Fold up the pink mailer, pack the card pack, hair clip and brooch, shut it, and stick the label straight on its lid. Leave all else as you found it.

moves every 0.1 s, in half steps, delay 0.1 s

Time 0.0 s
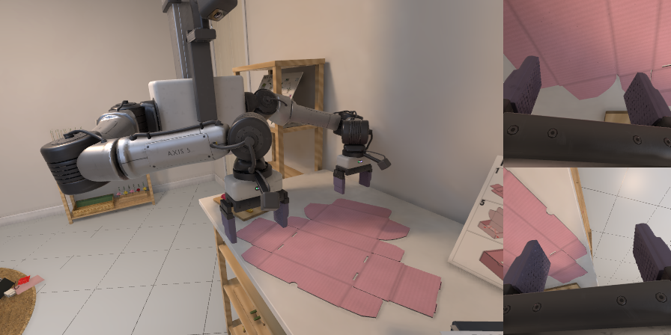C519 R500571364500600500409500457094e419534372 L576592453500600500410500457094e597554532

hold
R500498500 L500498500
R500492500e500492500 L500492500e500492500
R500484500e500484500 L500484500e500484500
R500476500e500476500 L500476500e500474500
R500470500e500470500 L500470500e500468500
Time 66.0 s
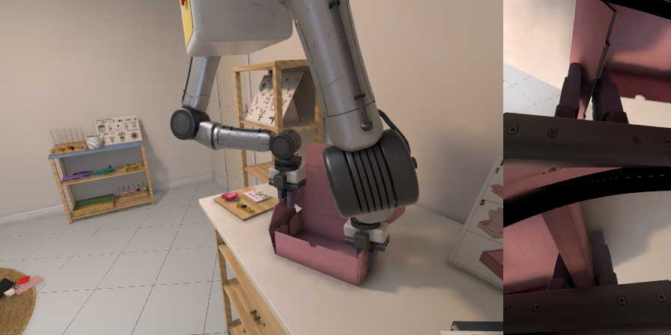C519 R570621397509599493580488440014e538534335 L521590433503600498580496440016e447533470

L443458546482500478500
L432488553482500478500
L425510558484500478500e418432600
L425520556484500478500
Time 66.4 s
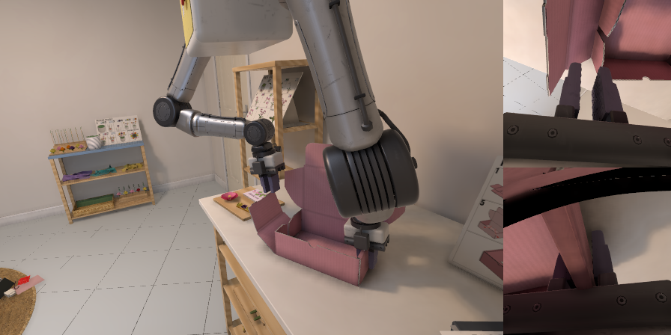C519 R570621397509599493580488440014e538534335 L507586444519597486578476442016e428521488

L432534553483500476500
L441550544481500476500
L460570532481500476500
L478578518484500478500
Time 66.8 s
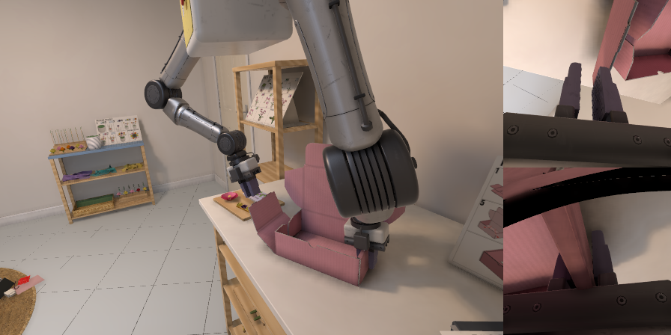C519 R570621397509599493580488440014e538534335 L495596453536589473572455446016e421510502

L489552507490500485500
L496518502
hold
hold
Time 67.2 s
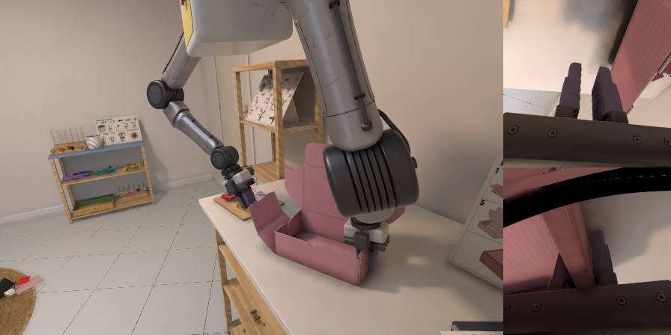C519 R570621397509599493580488440014e538534335 L494603454542585469568448449016e422511503

L522504484498500498540
L544508467496500496540
L564502451496500496540
L571496444498500500540e540546464
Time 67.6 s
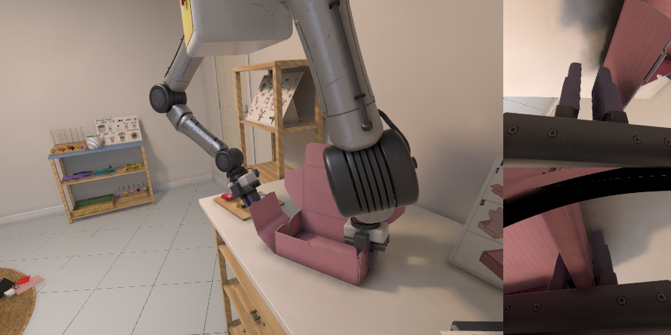C519 R570621397509599493580488440014e538534335 L502604448544584467567445450025e426516498

L566506449500500500537e544546463
L553518460
L538522470504500504500
L531518475507500511500
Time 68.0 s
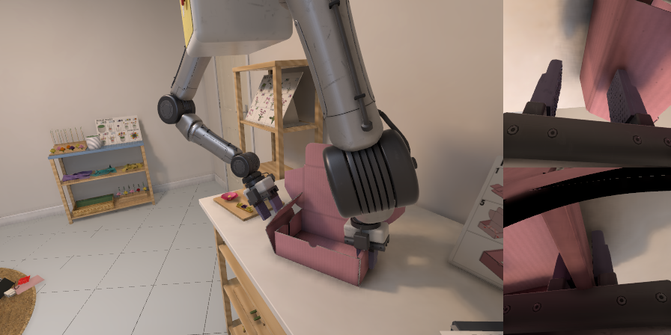C519 R570621397509599493580488440014e538534335 L514606439543584468567446449057e435525491

L529510477512500517500
L529502477518500522500
L531498475518500522500
L531496477516500522500
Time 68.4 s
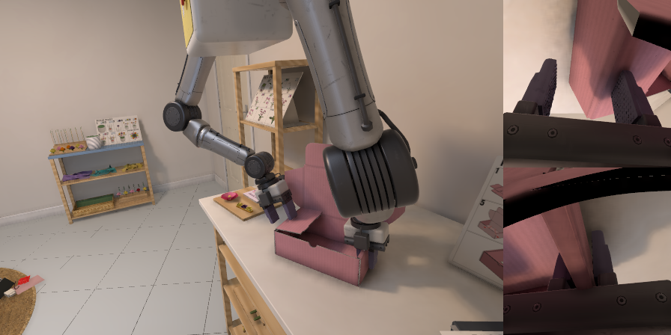C519 R570621397509599493580488440014e538534335 L521606434532592476573461445062e441530481

L533496476514500520500
L531500475514500518497
L520512484513500513500
L507524495511500513492
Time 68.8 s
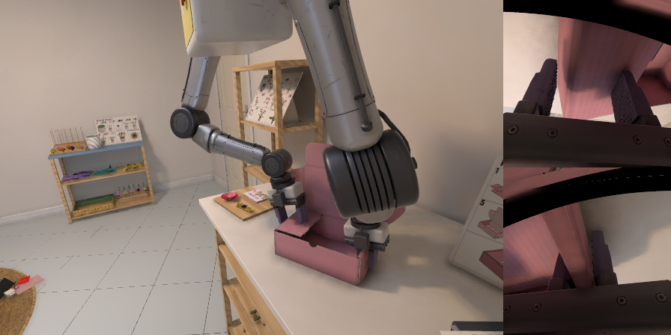C519 R570621397509599493580488441014e538534335 L527606429520597485577475441062e450534472

L496530504511500513500
L493528505511500513484
L491528507510498515500
L493528505512500515491e527508489
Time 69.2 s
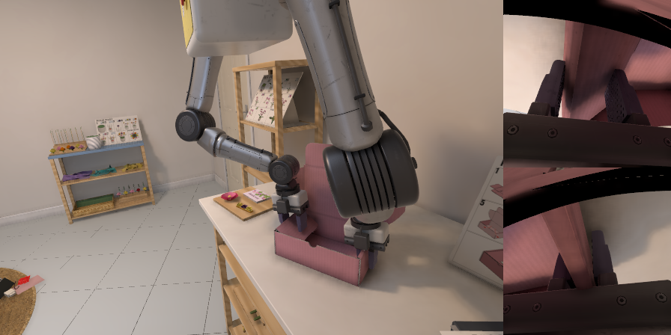C519 R570621397509599493580488441014e538534335 L526612430510599493579488440043e454536469

L493526505514500518500
L493524505516500520500
L489522507516500522500
L489518507516500522492
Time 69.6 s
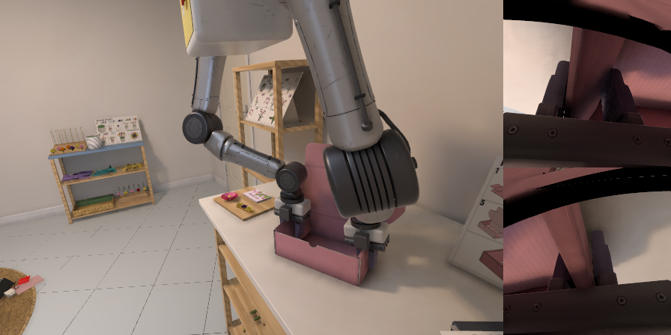C519 R570621397509599493580488441014e538534335 L525617431495600504580506440038e461537465

L489512507511500513500
L493506505504500504490
L491506507
L491506507502500502490
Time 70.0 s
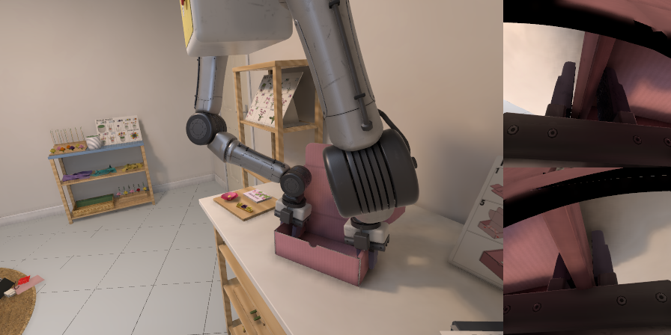C519 R570621397509599493580488441014e538534335 L523618432490599508579513440026e463538464

L491506507502500502490
L491506505502500502490
L491506507502500502490
L491506507
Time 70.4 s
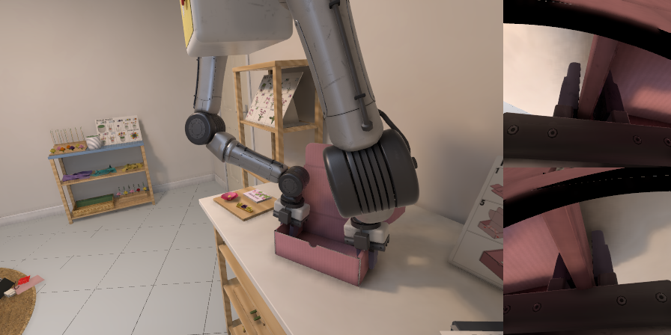C519 R570621397509599493580488441014e538534335 L523619432491599507579511440016e462537465

L491510507
L491516507
L491522507504500504495
L491526507
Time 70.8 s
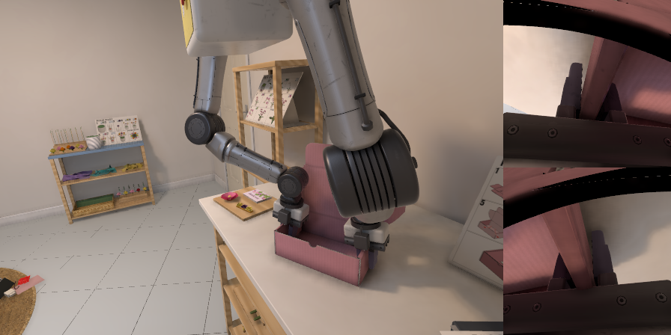C519 R570621397509599493580488441014e538534335 L522619433491599507580511440014e462537465

L489532509
L489536509
hold
L489528509
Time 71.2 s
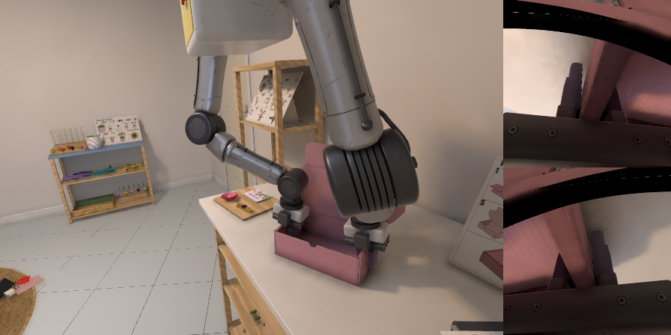C519 R570621397509599493580488441014e538534335 L522621433492599506579511440014e462537464

L489518509
L491506507
L491504507
hold
hold
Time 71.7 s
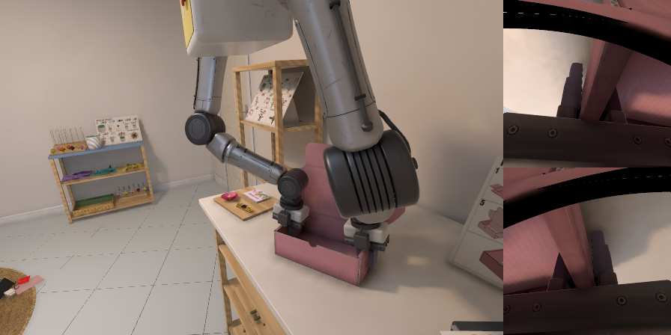C519 R570621397509599493580488440014e538535335 L522621433491599506579511440014e462538464

R496504500505500509492 L496504502495500493504
R494502501514500520504 L500500498488500483524
R496502500510500515504 L500500498490500485500
hold
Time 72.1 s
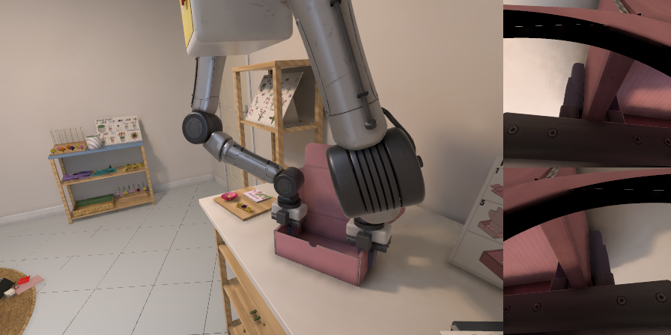C519 R569620398500600500580499440009e540534333 L523620432500600500580500440010e459537467

R498504498
hold
hold
hold
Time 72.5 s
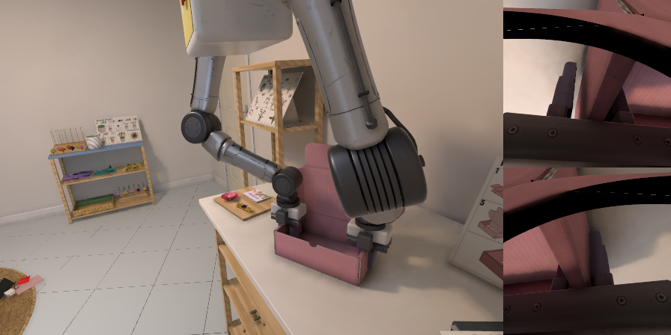C519 R569620398500600500580500440009e540534333 L523620432500600500580500440035e458537467

hold
L498496500
L498456502502500502500e487496509
L496412502504500504500e473492511
